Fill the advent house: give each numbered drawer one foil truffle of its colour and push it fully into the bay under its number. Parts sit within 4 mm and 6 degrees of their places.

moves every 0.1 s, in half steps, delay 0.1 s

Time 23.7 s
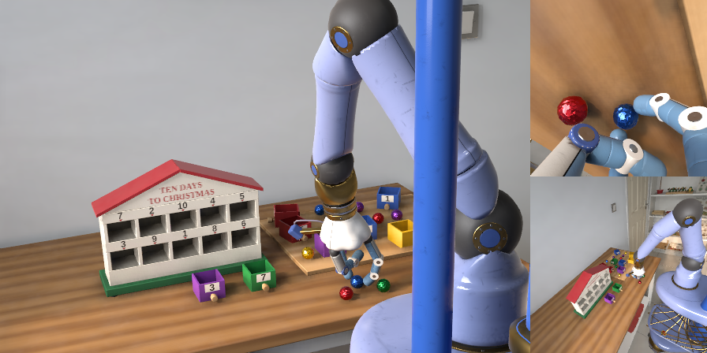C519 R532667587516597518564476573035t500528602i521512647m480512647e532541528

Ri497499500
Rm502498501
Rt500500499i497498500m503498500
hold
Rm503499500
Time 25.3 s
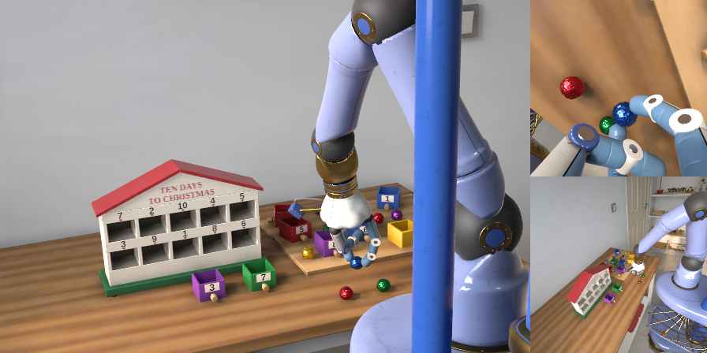C519 R533655588515597518564477573030t500528603i518510649m482509650e541536523

R516476623500496497500
R518486627501496498500
R520496629502496501500
R518502627502494501500
R516508621
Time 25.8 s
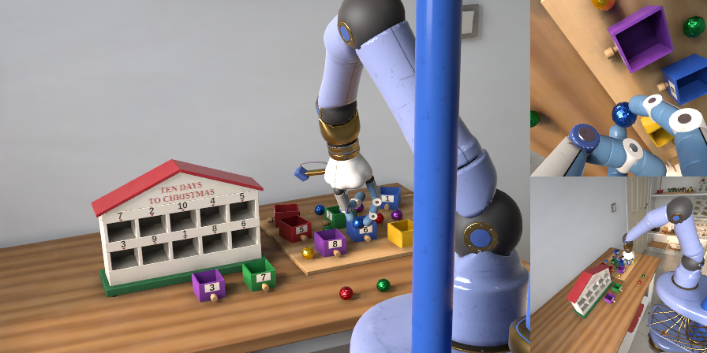C519 R537649618515597518561477576030t500528603i518509649m482510649e535542540

R515514605503496500500
R511520571
R505524539
R501516516503498502500
hold
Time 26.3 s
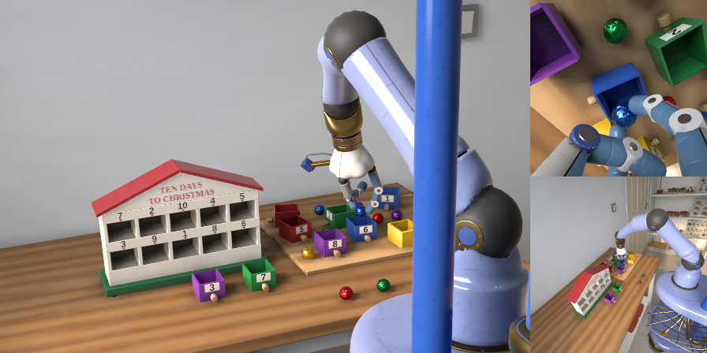C519 R541653641515597518559476577030t500528603i518509649m482510649e531552559

hold
hold
R502512501
R503526500
R501530498
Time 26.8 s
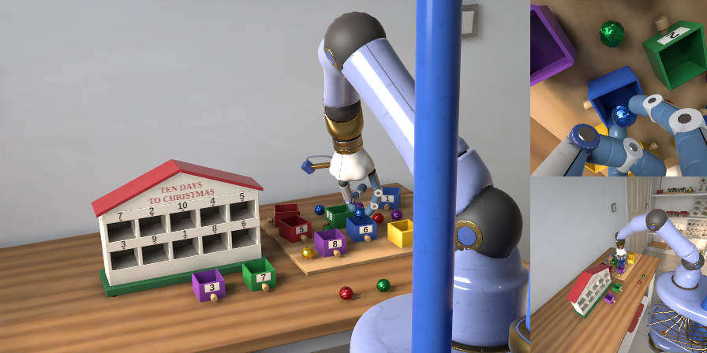C519 R541655642514597519559476577030t500528603i518509649m482510649e532552559

R498524499t500500499
R498514499
R500506500
hold
hold
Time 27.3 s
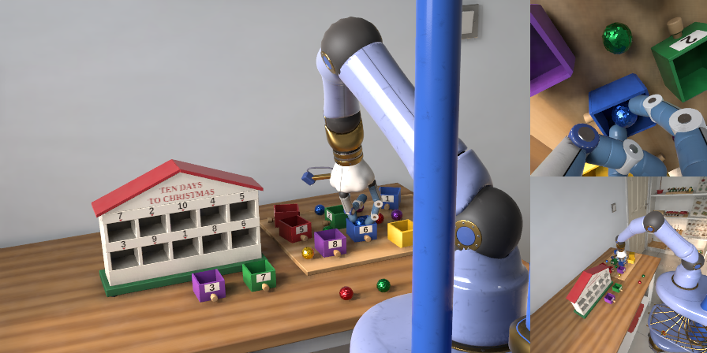C519 R541660642514597519559476577030t500528602i518509649m482510649e531554561

Rt500500501i502501500m498501500
Ri504502500m496502500
Ri505503500m495503500
Ri502501500m498501500
Ri499500500m501500500
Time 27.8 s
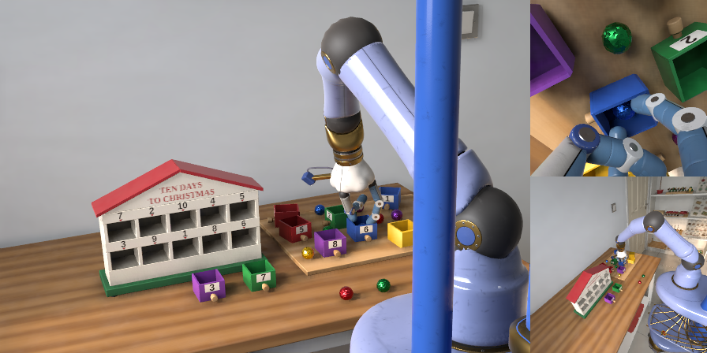C519 R541660642514597519559476577034t500528603i521511649m479511649e531554561

Ri498499501m502498501
Ri497498501m503498501
Ri499500499m501500499
Ri501501499m498501499
Rt500500499i503503499m497502499
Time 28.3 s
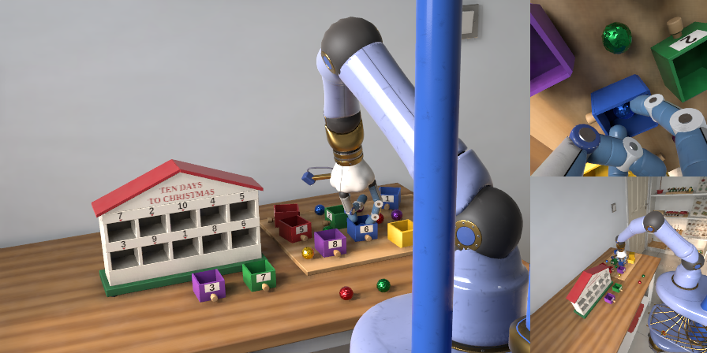C519 R541660642514597519559476577031t500528603i519510649m481510649e531554561

Ri503502499m497502499
hold
R500496500
R503482502500498500500t500500501i500500499m500500499
R508470509498490499500
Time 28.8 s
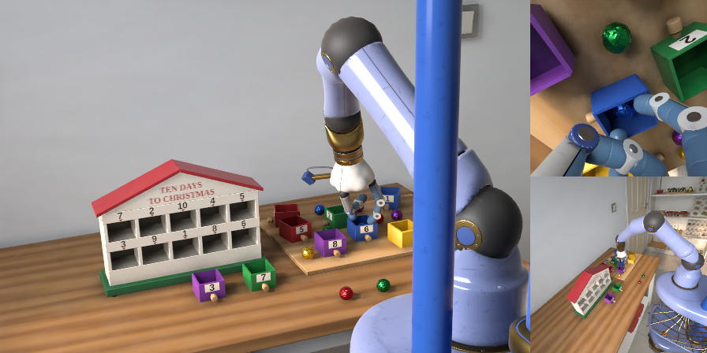C519 R541660642514597519558476578036t500528602i522512648m478512648e531554561

R525474530497468500500t500500499
R541486552499446502500t500500499
R551496565499434502500e562502548
R550500563502434501500t500500501
R539502548503448500500
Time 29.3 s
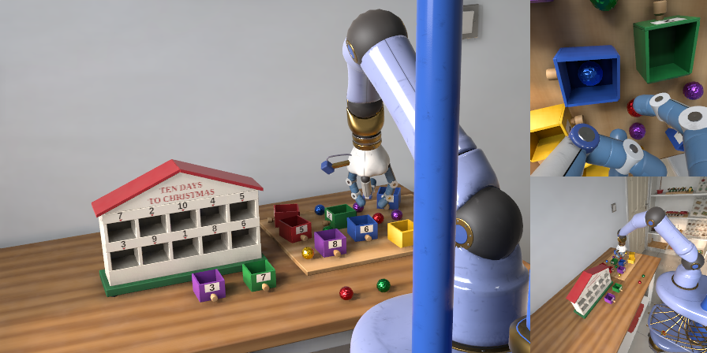C519 R549655653506597522523478595035t500528602i521512647m479512647e541553567

R527502531503466500500
R512500514502484501500
Rt500500499
R500498500
hold
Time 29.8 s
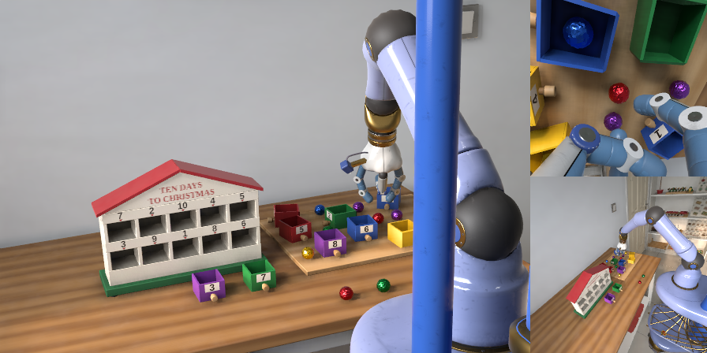C519 R554656659501597524502476597035t500528602i521512647m479512647e550554573

R500502500t500500501
R498514499t500500501
R497528498
R497538498
R498540499t500500499
R500530500
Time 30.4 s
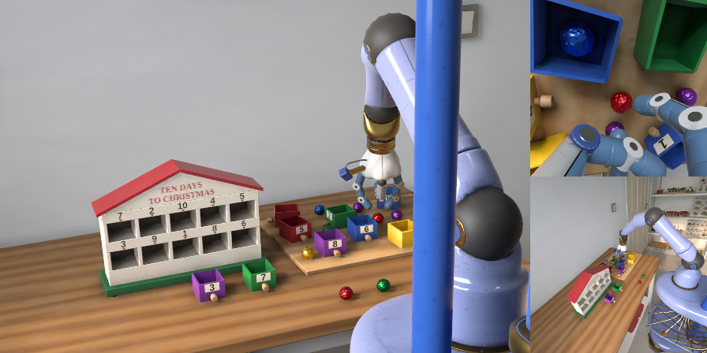C519 R554661659501597524502476597035t500528603i521512647m479512647e549556575

R500516500
Rt500500501
R500502500t500500501
hold
hold
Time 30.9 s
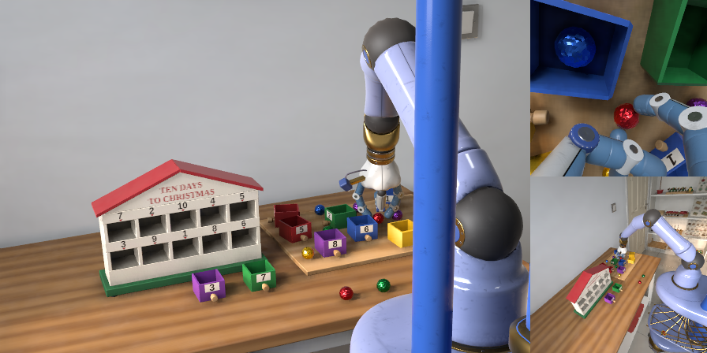C519 R554665659501597524502476597036t500529602i521512647m479512647e549557577

Rt500500499i497499500m503499500
hold
hold
Rt500500501i498498501m502498501
Rt500500501i498498501m502498501
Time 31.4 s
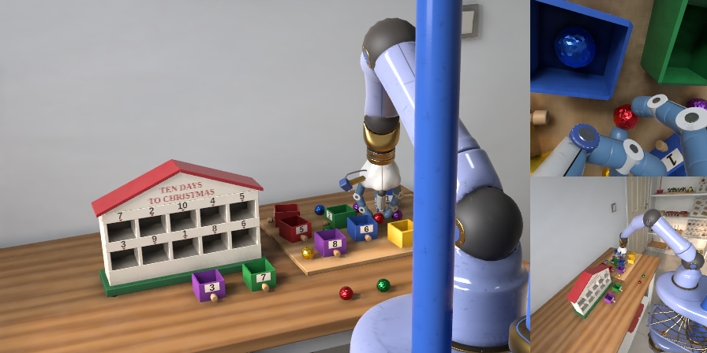C519 R554665659501597524502476597032t500529602i519511647m481511647e549557577

Ri497498500
Ri497499500m503499500
Rt500500499m503499500
hold
Rm504499500
Rt500500501
Ri497499500
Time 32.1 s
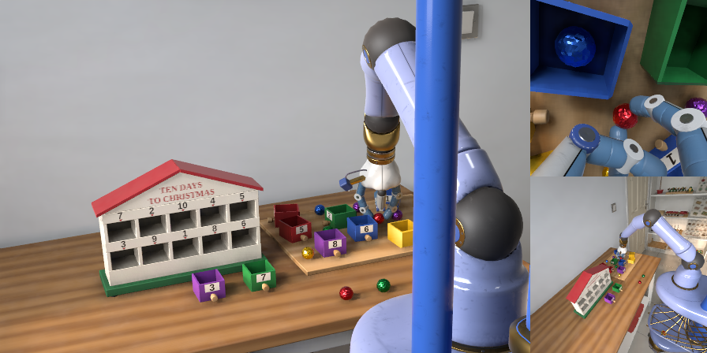C519 R554665659501597524502476597030t500529602i518510648m482510649e549557577

R500500500
R500488500i498499500m502499500
R498470499500498500500
R492446501500496500500t500499500m502500499
R478430503500490500500
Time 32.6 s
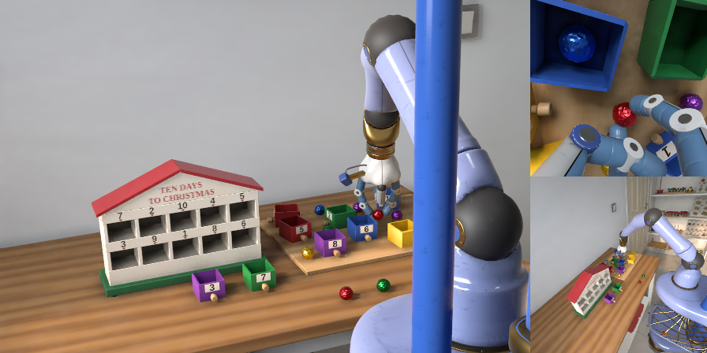C519 R553661658500597524501476597030t500529603i519510649m482509650e549556575

R445444506500476500500t500500499
R411466510500460500500
R395484515500454500500
R391490514500452500500
R389498513500450500500
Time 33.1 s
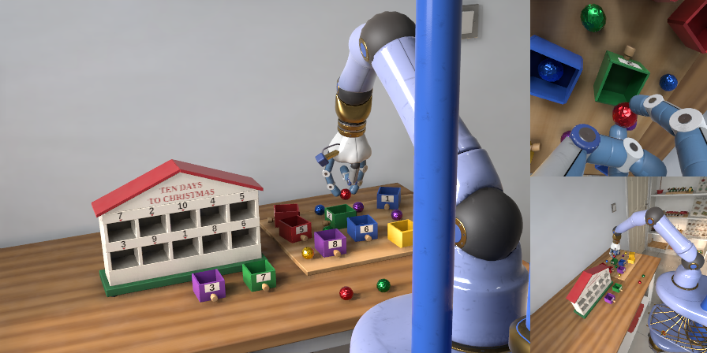C519 R533650661494597523472476593030t500528602i519510649m482510649e547554573

R391506514500450500500
R401510514499456502500
R417514512500464503500
R443520509502474501500
R469522504502486501500
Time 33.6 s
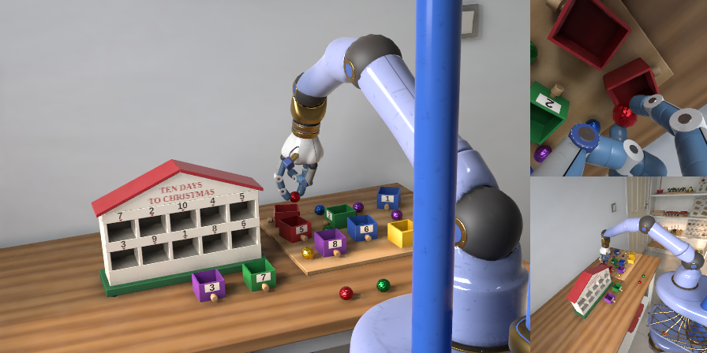C519 R507652665486597518439477575030t500529602i519510649m482510649e541564579

R489514501
hold
R500500500
hold
R500500500
R502510501
R502522501
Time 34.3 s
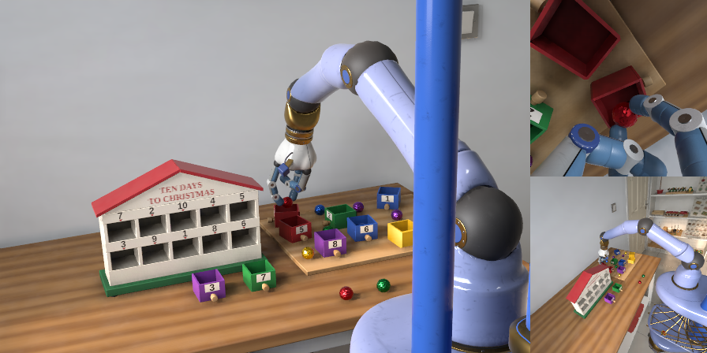C519 R505655665484597518436476573030t500529602i519510649m482510649e540567581

R502526501
R502522501
R502514501
hold
hold
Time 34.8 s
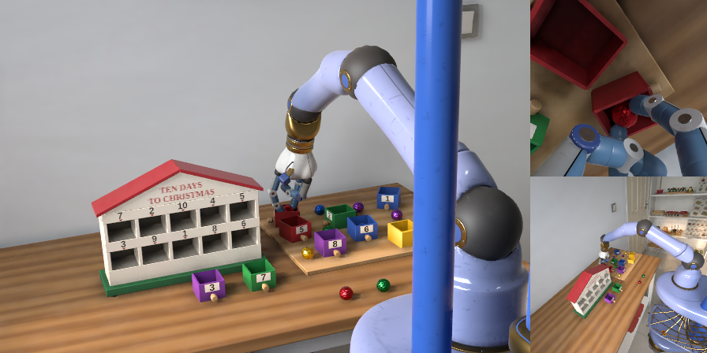C519 R505661665484597518436476573030t500528602i519510649m482510649e540569582

hold
Rt500500501i502501500m498501500
Ri504502500m496502500
Ri505503500m495503500
Ri502501500m497502500
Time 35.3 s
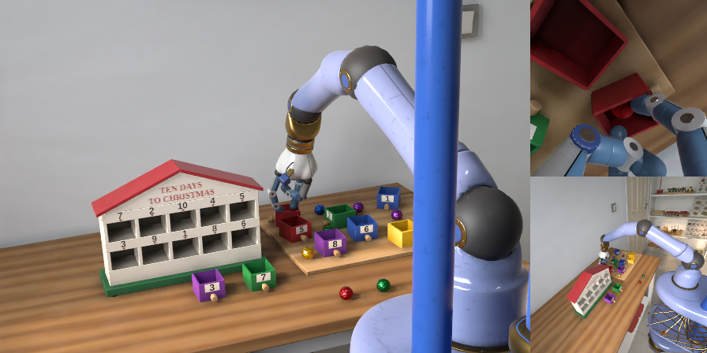C519 R505661665484597518436476573033t500528603i520511649m481511649e540569582

hold
Ri500499501m499499501
Ri499499501m501498501
Ri498498501m503497501
Ri498498500m503497500
Rm502498500
Rt500500499i500500499m499501499
